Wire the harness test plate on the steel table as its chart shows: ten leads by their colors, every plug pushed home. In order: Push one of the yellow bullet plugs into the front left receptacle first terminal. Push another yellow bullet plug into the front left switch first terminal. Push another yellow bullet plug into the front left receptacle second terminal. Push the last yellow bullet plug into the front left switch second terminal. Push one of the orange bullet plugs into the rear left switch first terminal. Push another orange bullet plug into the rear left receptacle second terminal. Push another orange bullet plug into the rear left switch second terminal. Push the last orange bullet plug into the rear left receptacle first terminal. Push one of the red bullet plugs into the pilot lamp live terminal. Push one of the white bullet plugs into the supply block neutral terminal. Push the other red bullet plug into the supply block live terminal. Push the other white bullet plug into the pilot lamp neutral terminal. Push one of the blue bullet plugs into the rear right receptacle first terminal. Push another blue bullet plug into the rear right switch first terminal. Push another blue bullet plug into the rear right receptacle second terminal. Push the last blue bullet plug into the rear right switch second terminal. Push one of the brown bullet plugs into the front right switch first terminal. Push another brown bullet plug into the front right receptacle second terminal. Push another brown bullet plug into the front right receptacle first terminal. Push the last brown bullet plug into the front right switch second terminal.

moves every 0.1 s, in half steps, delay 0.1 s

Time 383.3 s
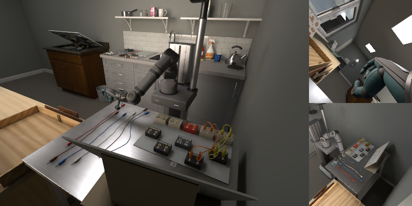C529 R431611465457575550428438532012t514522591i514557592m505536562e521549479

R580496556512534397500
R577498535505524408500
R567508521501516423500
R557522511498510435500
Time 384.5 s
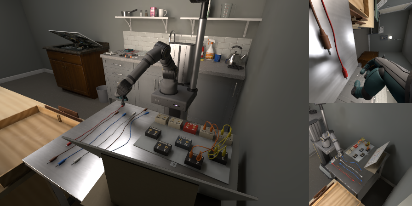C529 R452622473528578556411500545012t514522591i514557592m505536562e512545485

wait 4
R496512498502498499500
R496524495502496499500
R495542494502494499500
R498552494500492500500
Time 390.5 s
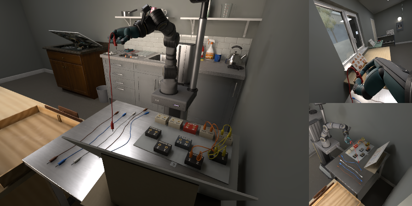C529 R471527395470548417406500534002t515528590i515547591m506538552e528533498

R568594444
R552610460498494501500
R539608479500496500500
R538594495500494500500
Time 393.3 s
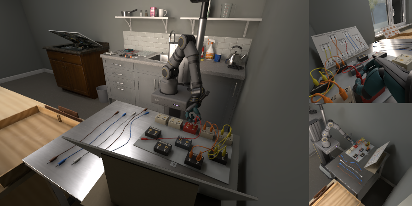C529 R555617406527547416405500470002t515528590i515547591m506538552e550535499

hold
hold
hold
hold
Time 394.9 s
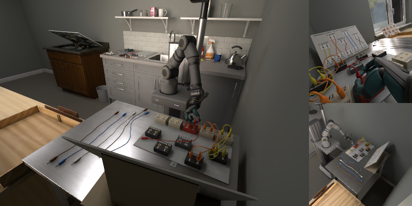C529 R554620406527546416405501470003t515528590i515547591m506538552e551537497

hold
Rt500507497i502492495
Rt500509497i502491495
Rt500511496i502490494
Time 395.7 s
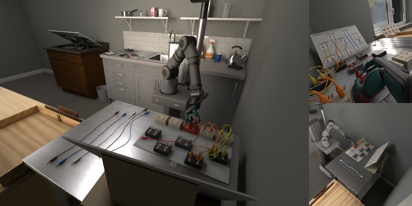C529 R554620406527546416405501470002t516528590i517547591m506538552e551537497

hold
R497504500t501517490i503484488
R497508500t501518490
R497508500507500503500t501519489i503482487
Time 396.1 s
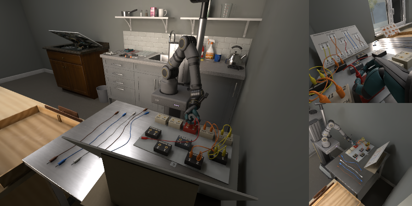C529 R554620406527546416405501470002t516528590i516547591m506538552e551537497

R497508502512500503500
R497508502516500506500
R497508502517500507500
R498508501513500508500
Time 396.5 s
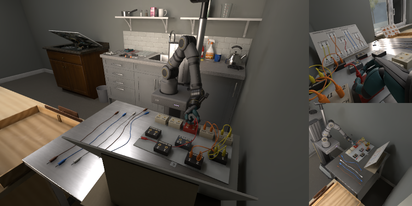C529 R554621406526552419405500470001t517529590i516547591m506538552e550536497

R498510501507500507500
R500512503503500508500
R498514504499500508500
R500516503499500508500
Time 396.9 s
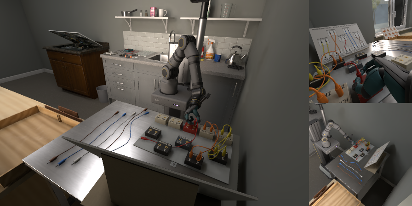C529 R554621406523555420405497470001t518529590i516547591m506538552e551536497

R498516501499500508500
R500518500500500510500t499518489i503483488
R500518500500500510500
R500520500500500510500
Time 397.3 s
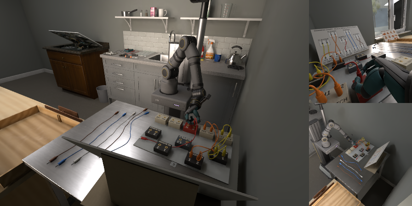C529 R554621406521555419405492470000t519530589i516547591m506538552e552537496

R500518500499500508500
R500518500499500508500
R501520502499498508500t498516492
R501520502499498508500
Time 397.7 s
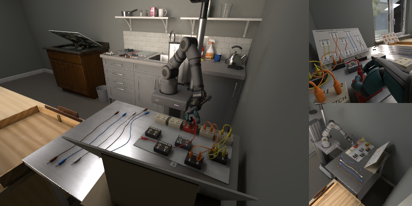C529 R554622406518555418405487471000t521531587i516548591m506538552e553539495

R501520502499498508500
R502516499497500510500
R500506500t497511495i503488493
R498504501497500507500t496508497i502490495
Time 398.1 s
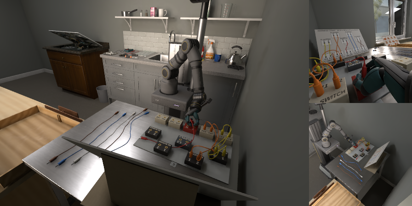C529 R554625406516555418406483470000t520537587i517542589m506538552e556541494

R498504501500500503500t496507497i502491496
Rt497510495i503488493
R497502500t497509495i503489493
Rt496506497i502492495
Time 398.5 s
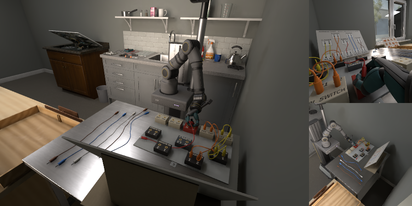C529 R554625406515555418407481470000t520537588i516541591m506538552e556541493

Rt496508496i502490494
R497500500t497510494i503488492
Rt497512492i503487490
Rt497513491i503486489
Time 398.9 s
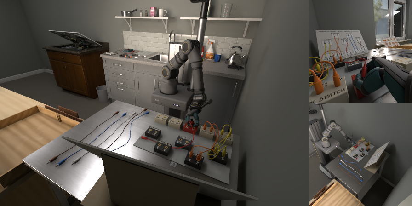C529 R554625406515555418407481470000t520537589i516541591m506538552e556541493

Rt498515490i504485488
Rt498516489i504484487
Rt497513492i503487490m500500499
Rt495508495i502490493m499500500
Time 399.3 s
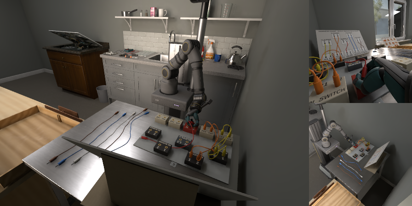C529 R554626406515555418407481470000t522540588i516541591m506538552e556541493

Rt494502499i501495497m500500501
Rt494503498i501494496m500499502
Rt494505497i502492495m500499503
Rt495510493i502489491
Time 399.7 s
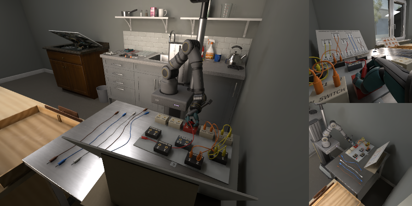C529 R554626406515555418407481470000t522537589i517541591m505538553e556541493

Rt496512492i503488490m500500501
Rt496511492i503488491
Rt495508495i502491494m500500499
Rt494503498i501495497
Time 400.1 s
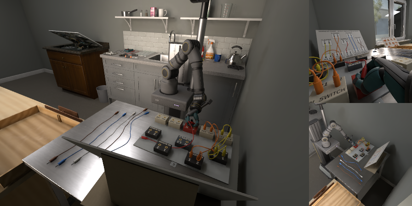C529 R554626406515555418407481470000t521538589i516541591m505537554e556541493

Rt494505497i501494496
Rt495506496i502492495m500500501
Rt495508494i502490493
Rt495507495m500501500
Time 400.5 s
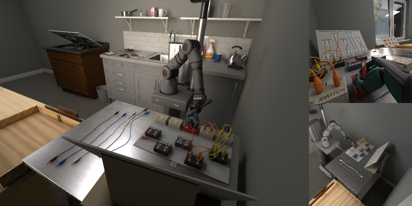C529 R554626406515555418407481470000t521537590i516542591m505537554e556541493

Rt495508495m500501499
R497498500t496510494i503488492
R495494496t496509494i502491493
R491488491i502490493
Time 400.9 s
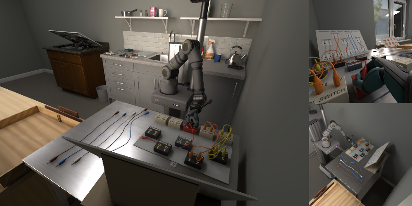C529 R554625406515555418407481470000t521537590i516541591m505538553e556541493

R486480488t495507495i502492494m500500501
R484476484t496509494i502490493
R482472481t496510493i503489492
R482472481t496512492i503488491
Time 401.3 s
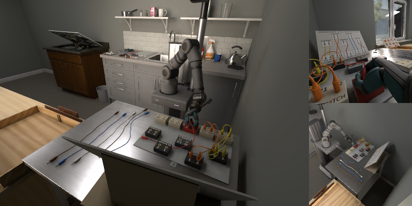C529 R552623404515555418407481470000t521537590i516541591m505538554e554540494

R483474483
R485480486t497511492i503489491m500499501
Rt495503496i501496495m500500502
Rt494492501i499509500m500498504
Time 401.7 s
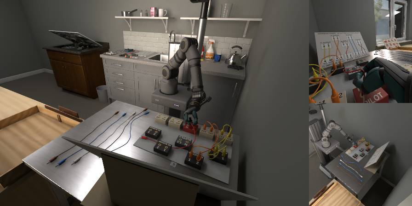C529 R550619401515555418407481470000t521538589i516541591m505537555e552539495

Rt493484501i498516501m500499507
R497498500i498515501
Rt497488501
Rm500501502
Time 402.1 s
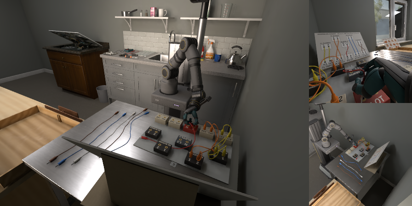C529 R550618401515555418407481470012t515523590i514557591m505536562e552539495

hold
Rt500499500
hold
hold
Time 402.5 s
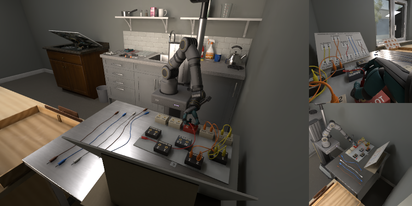C529 R550618401515555418407481470015t514520591i514559591m505537563e552539495

hold
R501490504
R501480509
R506462518
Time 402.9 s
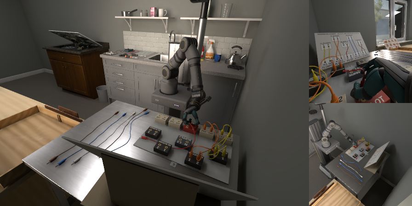C529 R550618401515555418407481470015t514520591i514559591m505537563e552538495

R509450523
R509450523
R506458518
R503474510
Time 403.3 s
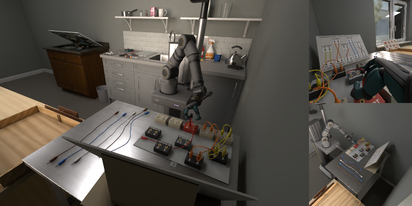C529 R552610405515555418407481470015t514520591i514559591m505537563e549534501

hold
hold
hold
hold
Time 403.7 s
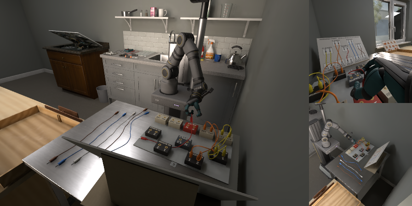C529 R552609405515555418407481470015t514520591i514559591m505537563e548533502

hold
hold
hold
hold
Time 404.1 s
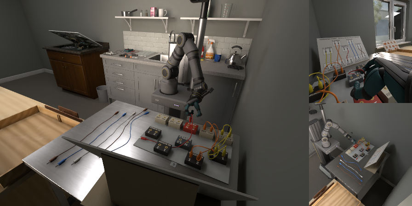C529 R552609405515555418407481470015t514520591i514559591m505537563e548533502

hold
Rt500502500i500498500
Rt501505500i501495500
hold
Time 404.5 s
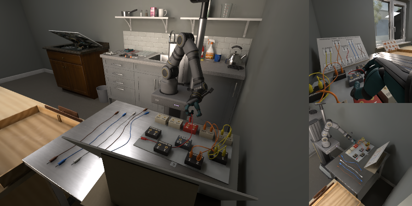C529 R552609405515555418407481470013t514521591i514557592m505537563e548533502

Rt500504500i500495500
Ri500495500
Ri501495500
Rt500502500i501495500
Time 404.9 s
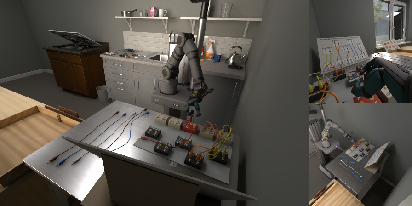C529 R552609405515555418407481470006t515525591i515551592m505537563e548533502

Rt500503500i501495500
Rt500503500i500495500
Rt500504500i500495500
Rt500504499i500495499
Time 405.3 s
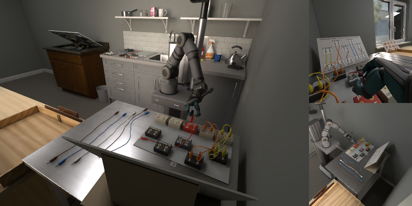C529 R552609405515555418407481470000t515529591i516545592m505537563e548533502

Rt500504500i501495499
Rt500504500i501495499
Rt500504500
Rt500505500
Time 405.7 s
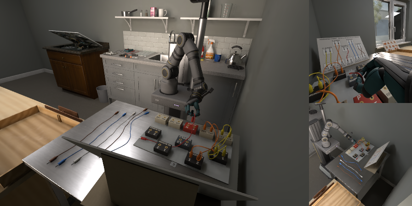C529 R552609405515555418407481470000t514532591i517541592m505537563e548533502

Rt500506499
Rt500506499
Rt500507499
Rt501507498
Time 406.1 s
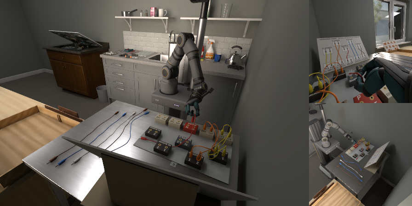C529 R552609405515555418407481470000t514534592i516542593m505537563e548533502

Rt501504497i500496497
Rt502507495i501492494m500500498
Rt502511493i502489492m500500497
R497498500t503512493i503489492
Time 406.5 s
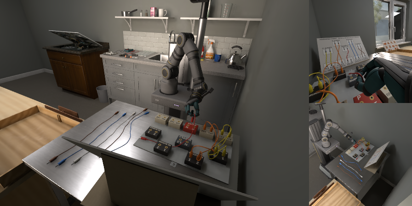C529 R552609405515555418407481470000t514535592i516542592m505537562e548533502

R494490499i502489492m500500497
R489476498
R473452493m500500497
R449426485
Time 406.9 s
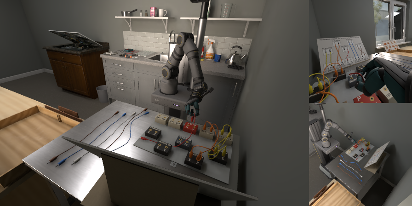C529 R551606405515555418407481470000t513535592i516542592m506537558e547532504

R420396474m500500497
R394368466
R368338457500502500500m500500498
R352314452500504500500m500500498
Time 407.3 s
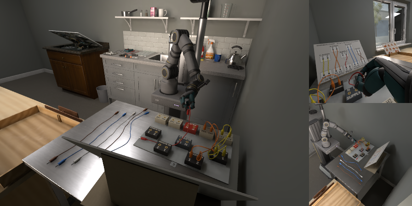C529 R539590401515555418406481470000t513535592i516542592m506537555e538527512

R352300452499508498500
R364296458499510498500m500501498
R391310465499514498500
R418330475499518498500
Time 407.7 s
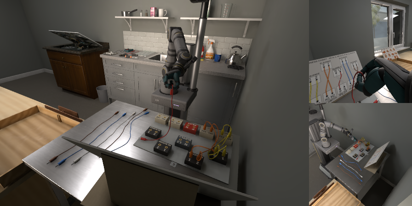C529 R514555392511555417405482476000t513535591i516542592m506538553e532526517

R448362483498524497500
R471392491496528495500
R484424502496532495500
R487450512496538495500
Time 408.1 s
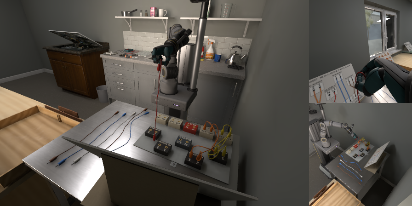C529 R507536390500554416402484489000t513535591i516542592m506538553e533527512

R477474526498542494500
R466488542497548492500
R449496559497552492500
R435498577497554492500
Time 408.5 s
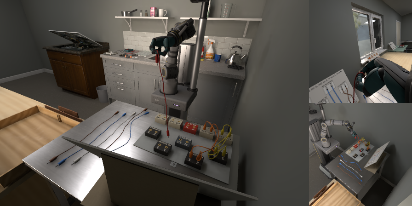C529 R503532395484553417401487510000t513535591i516542592m506538553e535528510

R417500594497556492500
R403500612496556491500
R386500629497556492500
R373500646497552492500
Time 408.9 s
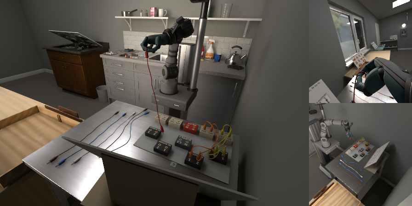C529 R488532412460552425410493543000t513535591i516542592m506538553e532526515

R359500661497550492500
R352502668497544492500
R356502666498540494500e463498586
R366502656499536496500
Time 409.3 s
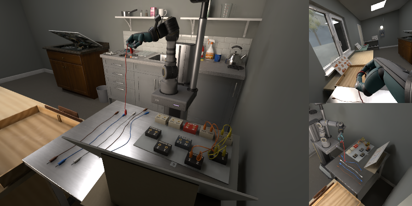C529 R465532438444553436423497564000t513535591i516542592m506538553e527525528

R380502638501532494500
R393502622501528494500
R409504603499522496500
R424508587499516498500
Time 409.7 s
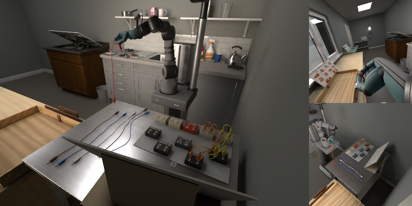C529 R446532459436554445434499576000t513535591i516542592m506538553e524526537

R439522569499512498500
R454540553
R470562534
R481576518
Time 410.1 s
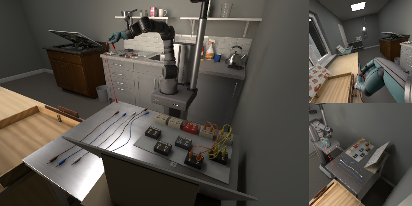C529 R438538469434554448438500579000t513535591i516542592m506538553e523527541

R488576504
R490566490
R488550477
R482538461
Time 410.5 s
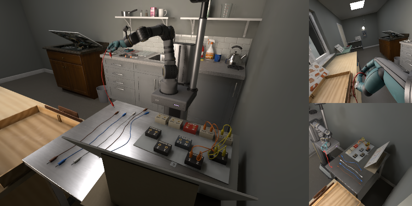C529 R436548469434554448438500579000t513535591i516542592m506538553e524526541

R476538446
R468546432
R461562415
R453576401
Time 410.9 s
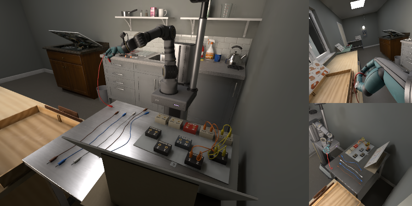C529 R432556459434555449439500579000t513535591i516542592m506538553e525525527

R447594385
R442610374
R439630367500500500500e481586316
R437644365e462608330
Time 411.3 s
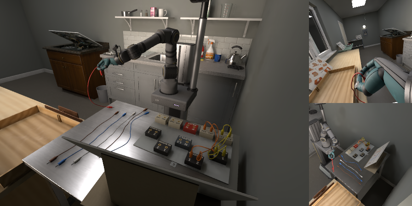C529 R424569443434554449439500579000t513535591i516542592m506538553e525532498

R440654373e449622354
R446656384e440628383
R452650399e439630408
R460638413
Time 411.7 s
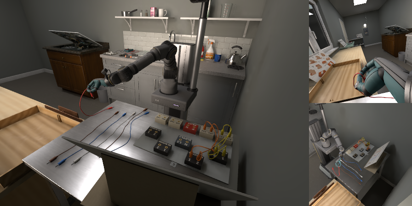C529 R414596421433555449439499579000t513535591i516542592m506538553e517552477

R467620430
R474602447
R480582462
R487566475
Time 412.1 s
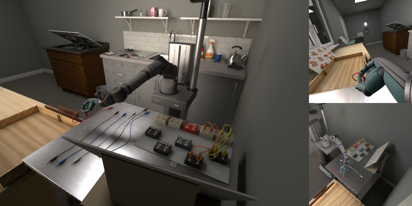C529 R410614411434555449439500579000t513535591i516542592m506538553e509569470

R493546487
R498530494
hold
hold
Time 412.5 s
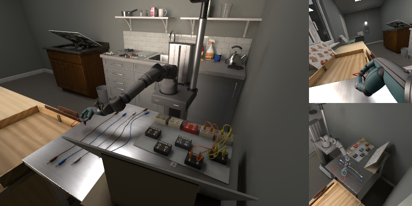C529 R409620409434555449439500579000t513535591i516542592m506538553e507575469

hold
hold
hold
hold
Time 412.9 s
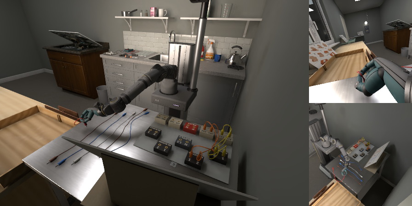C529 R409620409434555449439500579000t513535591i516542592m506538553e507575469

hold
hold
hold
hold
